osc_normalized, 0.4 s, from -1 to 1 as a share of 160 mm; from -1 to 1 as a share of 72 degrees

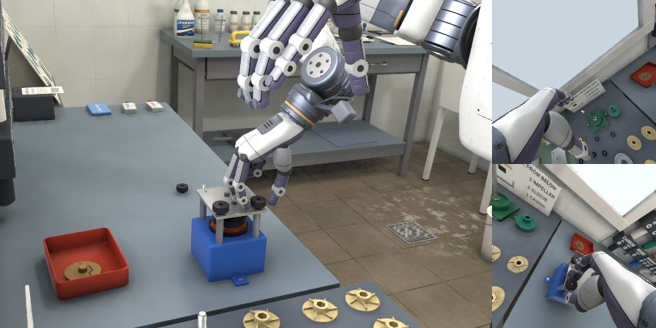R 482 -144 138, -1 -1 -100, 99 -16 -1, 29, tips 15 25 124, 24 69 125, 7 68 125, -10 41 66, -22 39 59. L 572 116 391, 0 0 -100, -100 0 0, 96, tips 15 12 123, 21 -106 124, 4 -106 125, -13 -107 122, -28 -104 102. Base. Camera 819 528 505, -39 -84 -38, -92 39 6

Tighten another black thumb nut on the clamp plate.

[-0.002, -0.003, 0.007, 0.002, -0.009, 0.326, 0.41, 0.000, 0.000, 0.000, 0.000, 0.000, 0.000, 0.000, 0.000, 0.000, 0.000, 0.000, 0.000, 0.000, 0.000, 0.000, 0.000, 0.000, 0.000, 0.000, 0.000, 0.000, -1.00, 0.000, 0.000, 0.000, 0.000, 0.000, 0.000, 0.000, 0.000, 0.000, 0.000, 0.000, 0.000, 0.000, 0.000, 0.000, 0.000, 0.000, 0.000]
